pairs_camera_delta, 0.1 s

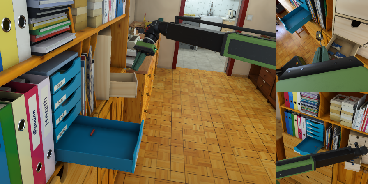R -15 -125 1271, -45 87 -19, -78 -28 56, 6. Camera 1461, 8 -92 -39

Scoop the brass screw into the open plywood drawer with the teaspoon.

position x=+7 y=-24 z=+52 rotation rx=-0.6 ry=+0.3 rz=+1.0 grip=-3
